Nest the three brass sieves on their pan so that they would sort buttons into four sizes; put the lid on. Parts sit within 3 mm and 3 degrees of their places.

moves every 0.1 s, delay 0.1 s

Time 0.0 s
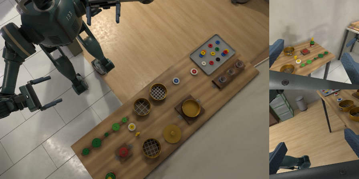C574 R411694309578536551551509415110e328734303 L469653365501514401402518502109e517697444

hold
B504499500
B515498500
B530496500
B544494500
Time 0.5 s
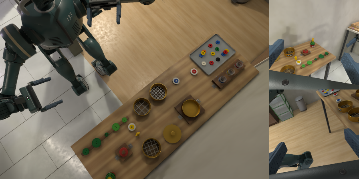C574 R412694307578536551551509415110e329734301 L470652363501514401402518502109e518697442

B554492500
B559491500
B558492500
B553493500
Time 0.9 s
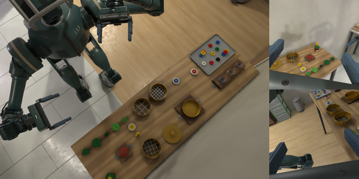C574 R425694285578536551551509415110e341734283 L483653341501514401402518502109e529697424

B543494499
B531495499
B516497500
hold
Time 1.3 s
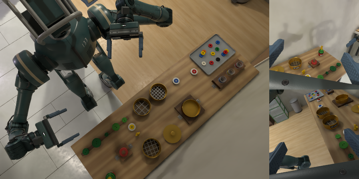C574 R434695271578536551551510415110e351734266 L492653327500515401402517502109e540697407

hold
hold
hold
hold
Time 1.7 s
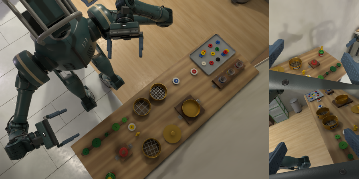C574 R434694271578536551551509415110e351734265 L492653326501514401402518502109e540697406

hold
L506512499503497502500
L512526499505494503500
L518540498508490505500
L522548498510488507500
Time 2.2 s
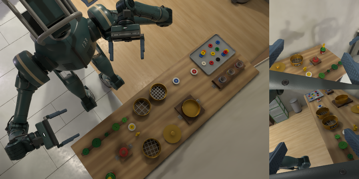C574 R434694271578536551551509415110e351734265 L494656326503517402401516500109e540699409

L524553498512487507500
L525555499512486507500
L525554499512486507500
L525553499512487508500
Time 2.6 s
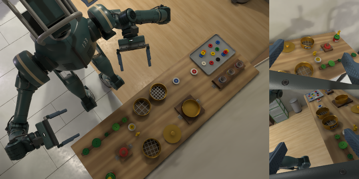C574 R434694271578536551551509415110e351734265 L505680325520534408402507481109e539705416

L525553499512487508500
L524554500512486507500
L523554500511486507500
L523554500511486507500
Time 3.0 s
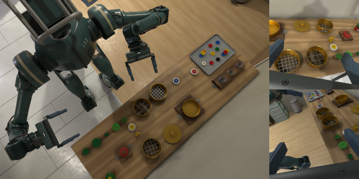C574 R434694271578536551551509415110e351734265 L514700324530550419406501465109e538711420

L524553501512487507500
L523552501512487507500
L521548500510488507500e498510495
L518543500509489506500
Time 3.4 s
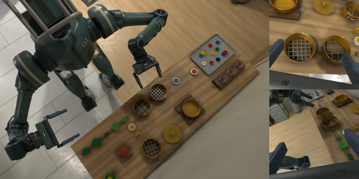C574 R434694271578536551551509415110e351734265 L525726324540568438416499445109e537717420

L514532500507491504500
L509521500505494503500
L504510500
hold
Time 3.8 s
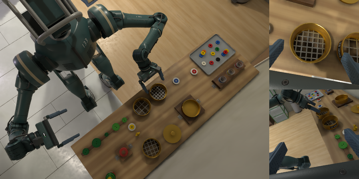C574 R434694271578536551551509415110e351734265 L532740324542577451424500435109e536721418

hold
hold
hold
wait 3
L501510500
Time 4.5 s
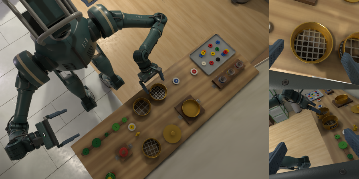C574 R434694271578536551551509415110e351734265 L532741324542577452425500434109e536721418

L503521499
L506527497
L508526495
L509520492
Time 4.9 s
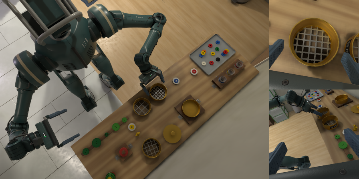C574 R434694271578536551551509415110e351734265 L534750323542577452425500434109e535724419

L509513489
L509508489
L508507491
L505504495
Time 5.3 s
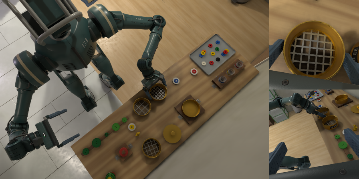C574 R434694271578536551551509415110e351734265 L537755319542577452425500434109e534726418

hold
hold
L500500500500500500480
L500500500
hold
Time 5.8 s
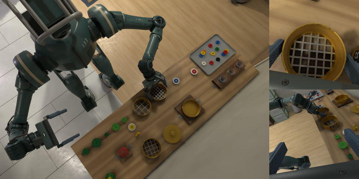C574 R434694271578536551551509415110e351734265 L538756318542577452424500434109e534727417

hold
L500498500
L500488500
L501476499
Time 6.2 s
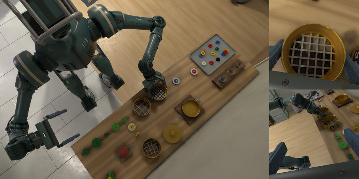C574 R434694271578536551551509415110e351734265 L538756318542577452424500434103e534727417

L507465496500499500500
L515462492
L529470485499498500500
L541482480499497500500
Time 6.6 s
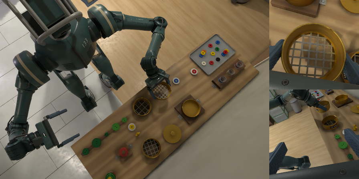C574 R434694271578536551551509415110e351734265 L543742316542578453425500434103e536723413

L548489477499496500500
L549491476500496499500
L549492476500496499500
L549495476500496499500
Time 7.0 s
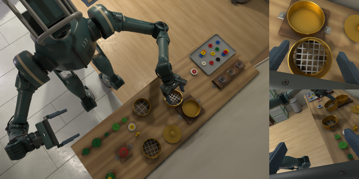C574 R434694271578536551551509415110e351734265 L563737306544578455429500430089e537721403

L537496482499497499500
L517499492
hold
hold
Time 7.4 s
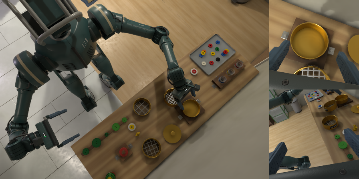C574 R434694271578536551551509415110e351734265 L575735300546577456431500427089e537720394

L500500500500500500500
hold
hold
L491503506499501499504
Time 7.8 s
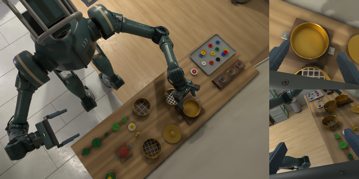C574 R434694271578536551551509415110e351734265 L575735300546577456431500427089e537720394

L481506513499502499512
L471509521498503498500
L465511526497503497506
L464512526497503497500
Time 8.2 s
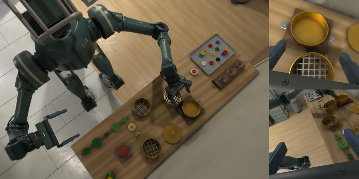C574 R434694271578536551551509415110e351734265 L568737305546575454429500429101e537722402

L467511523498503498500
L476508517499503499500
L484506511
L492503505
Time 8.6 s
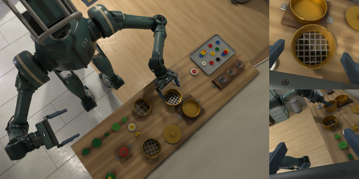C574 R434694271578536551551509415110e351734265 L554742316547572449426500433107e536723416

L497501502500500500500
hold
hold
L501500499
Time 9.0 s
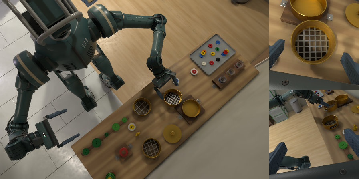C574 R434694271578536551551509415110e351734265 L552742317547572448426500433107e536723417

hold
L501505499
L503513498
L505520495
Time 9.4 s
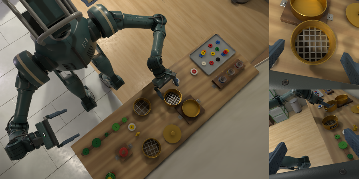C574 R434694271578536551551509415110e351734265 L553744316547572449426500433107e536723417

L507522492500500501500
L509519490
L510513490
L509508490
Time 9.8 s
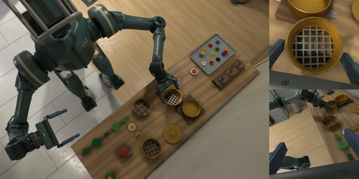C574 R434694271578536551551509415110e351734265 L556752313546572449426499433107e535727416

L508505491
L506504493
hold
hold
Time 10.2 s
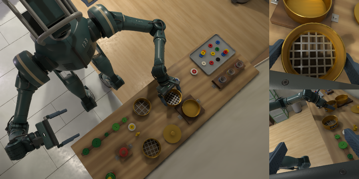C574 R434694271578536551551509415110e351734265 L559755309546572449426500433107e535728412

hold
L500500500499500500482
hold
L500500500500500500500
hold
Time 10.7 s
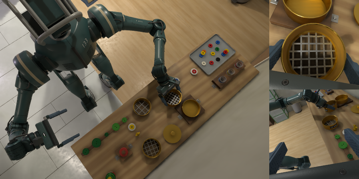C574 R434694271578536551551509415110e351734265 L559755309546572448426499433103e534729413

L500493500
L500481500
L505468498500500500500
L512460494501499501500
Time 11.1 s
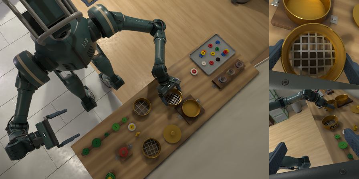C574 R434694271578536551551509415110e351734265 L559752309546572448426499433103e535728412

L524465487502497502500
L537476479504496503500
L544486476505495504500
L543490476504495504500
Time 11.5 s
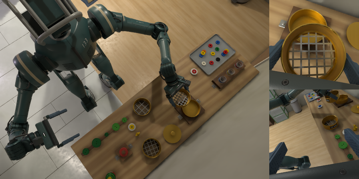C574 R434694271578536551551509415110e351734265 L569738304545576453428499430103e537722401

L535492481503496503500
L525494487502497502500
L514496492
L506498497
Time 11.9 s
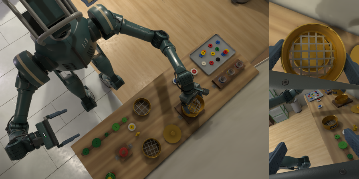C574 R434694271578536551551509414110e351734265 L583735296543581460432499426103e536717385

hold
hold
L500500500501500500500
hold
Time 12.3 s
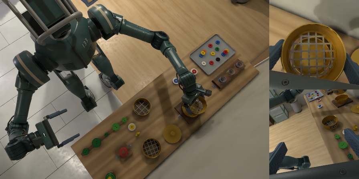C574 R434694271578536551551509415110e351734265 L585735295544581460433500426103e536716384

L500499500500500500500
L500502500
L499507499
L498513499
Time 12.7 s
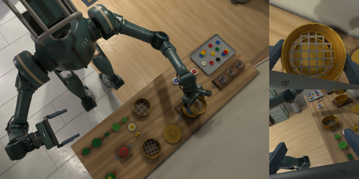C574 R434694271578536551551509415110e351734265 L585735295543581461433500426103e536716383

L498518498
L499519499
L499517499
L499513500
